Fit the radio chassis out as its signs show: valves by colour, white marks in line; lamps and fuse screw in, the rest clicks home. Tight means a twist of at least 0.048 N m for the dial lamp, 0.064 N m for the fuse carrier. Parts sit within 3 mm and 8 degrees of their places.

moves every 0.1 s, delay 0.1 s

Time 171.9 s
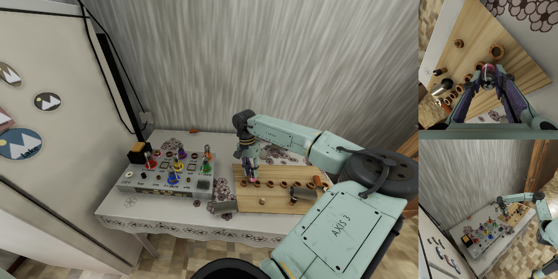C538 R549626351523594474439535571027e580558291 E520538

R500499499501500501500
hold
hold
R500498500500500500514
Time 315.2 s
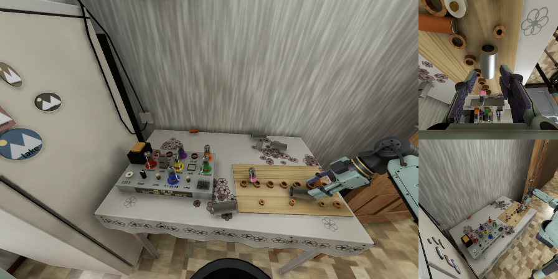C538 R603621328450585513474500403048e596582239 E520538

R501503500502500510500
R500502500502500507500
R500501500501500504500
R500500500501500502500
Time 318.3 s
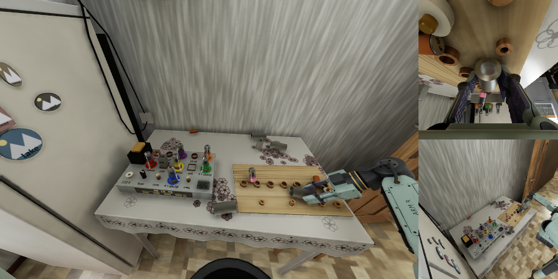C538 R602633329438577517474500403042e595593240 E520538

R500493500
R500486500e501496502
R500477500e501493502
R500471500
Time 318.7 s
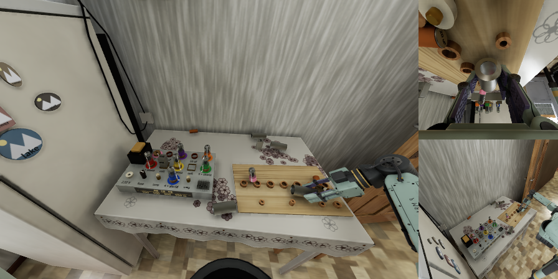C538 R603629329438577517474500403042e596592240 E520538

R500467500
R500467500e501477501
R500466500
R500466500e500472502
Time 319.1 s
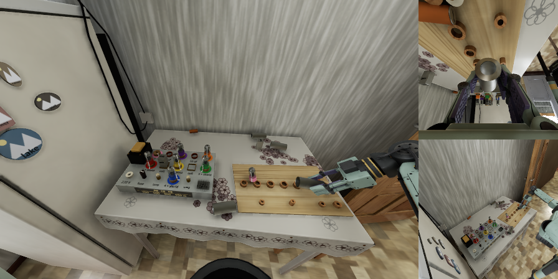C538 R603614328438577517474500403042e596585241 E520538

R500467500
R500468500e499476504
R500471500e498476503
R499477501499499500500e497477505
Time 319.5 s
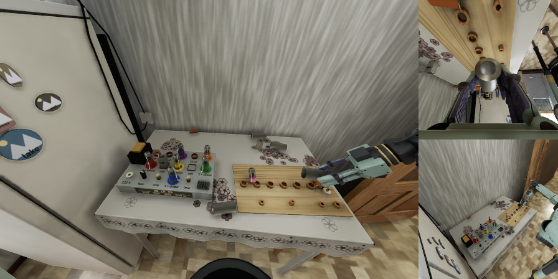C538 R603602328438577517474500403042e596574242 E520538

R496494504497497497500e498486509
R492509507494495494500e498493511
R489517510493493491500
R489520512492492488500
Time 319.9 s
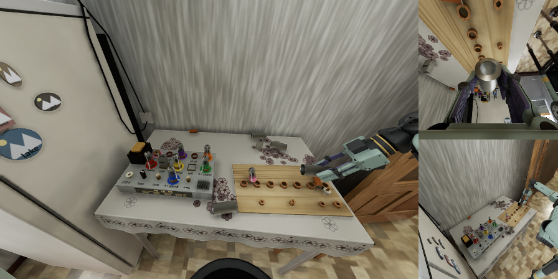C538 R600599331442581509480496402042e595567246 E520538

R488520513491492486500e495481521
R489519513492492485500e493476521
R490517514493491485500
R490515515494491485500
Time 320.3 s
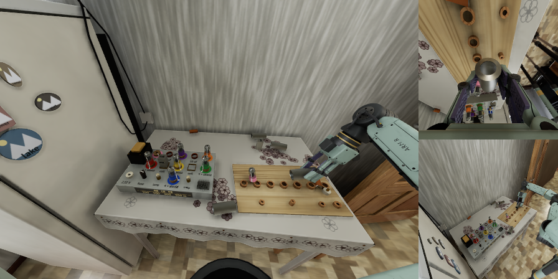C538 R595608336460591491490486401042e593560255 E520538

R490514517495491484500
R491511517496491484500
R491509519498491484500
R491508520498491483500e492494522
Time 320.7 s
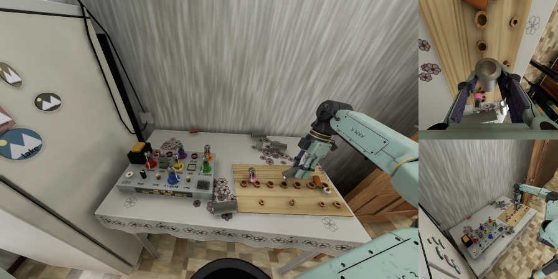C538 R591613344484597480500480402042e590555265 E520538

R490506521499491483500e492497522
R490504523501492484500e490493521
R489502524502491484500
R488499524502491484500
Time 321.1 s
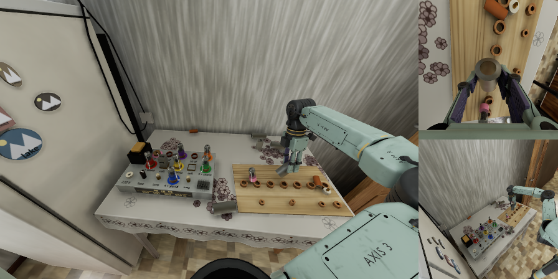C538 R587616353511597479508478403042e586552275 E520538

R486498526504491484500
R484496527505491484500
R483494528506491484500e487494519
R481493529507491485500e490503519
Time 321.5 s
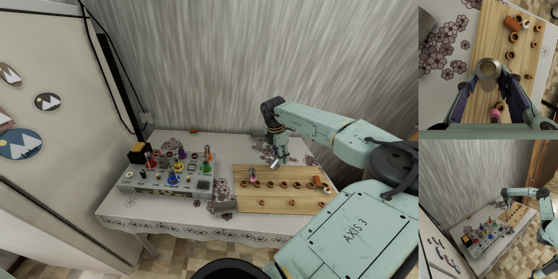C538 R582615363534593486515480403042e580548284 E520538

R479492528508491486500e490502518
R477490528508491486500e487497518
R474487529509490486500e488502519
R472486528510490487500e489504517
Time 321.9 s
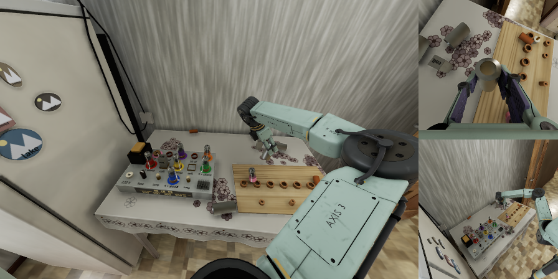C538 R571611378557582504526487404042e575548293 E520538

R471486526511491489500
R469484525511491490500
R472486521510492491500e487497513
R477490516508494493500e492503511
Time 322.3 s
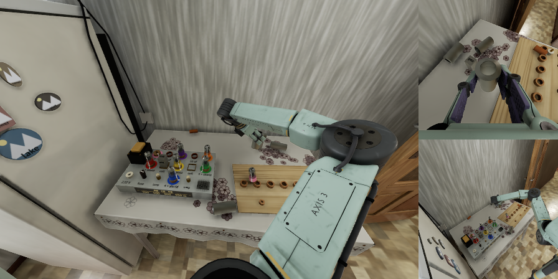C538 R559604389568569525537497407042e569547300 E520538

R488503508505497497500
R496517503
R500525500500499500500
R500526500
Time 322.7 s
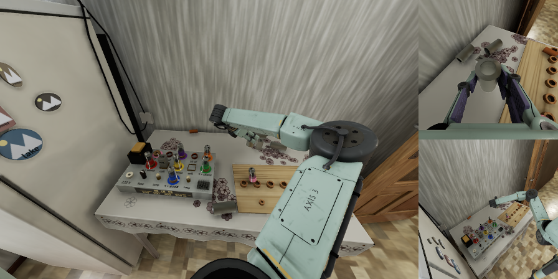C538 R554607392570564532541501409042e567550304 E520538

R500527500
R500527500
R500525499
R500520500
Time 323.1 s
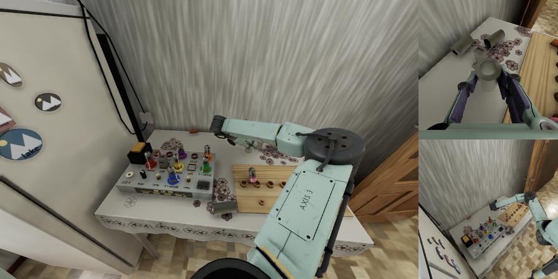C538 R554619392570564532542500409042e568555306 E520538

R500513500
R500506500
R500502500
hold
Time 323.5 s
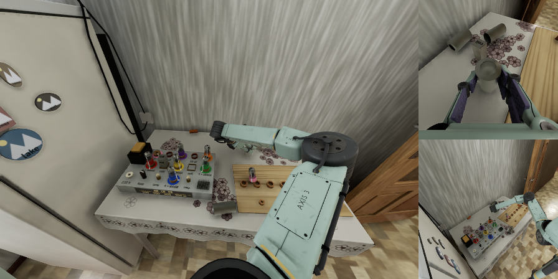C538 R554624392570564532542500409042e568559307 E520538

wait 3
R500501500
R500502500
R500503500500500501500
R500504500
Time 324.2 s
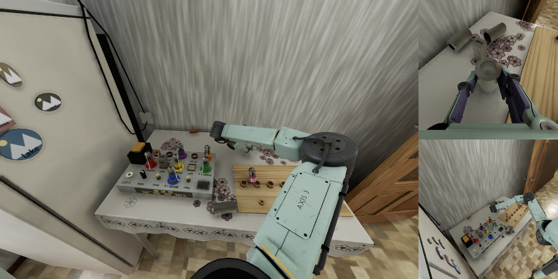C538 R554624392570564532542500409042e568559307 E520538

R500505500
R500504500
R500504500
R500503500
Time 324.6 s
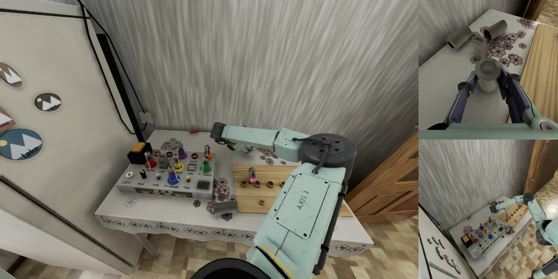C538 R554626392569565532542501409042e568560307 E520538

R500502500
hold
hold
R500500499499500500511
hold
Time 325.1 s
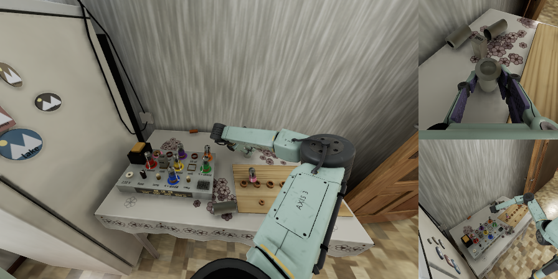C538 R554627392569565532542501409042e568561307 E520538

R500500500
hold
hold
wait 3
R500497500
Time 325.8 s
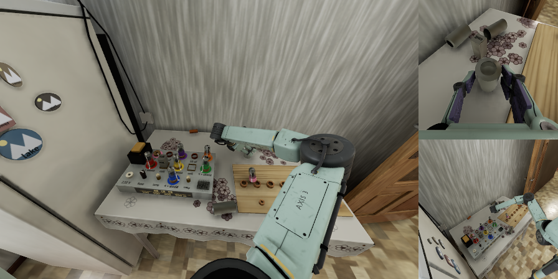C538 R554627392569565532542500409053e568560307 E520538

R500491500
R500484500
R500479500
R500478500
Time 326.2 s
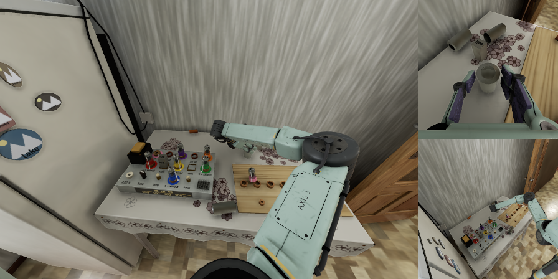C538 R554622392569565532542500409053e568559307 E520538

R500477500
R500477500
R500478500
R502483500500502502500
